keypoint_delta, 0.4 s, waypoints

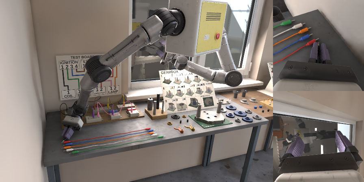R 165 226 1446, -75 -48 46, 10 -76 -64, 94. L -355 629 988, -28 54 -79, -94 0 34, 9. Base. Camera 1411, 1 35 94, 100 -3 0

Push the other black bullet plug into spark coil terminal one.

R500500500 L499482501513505499496505505 B500500500
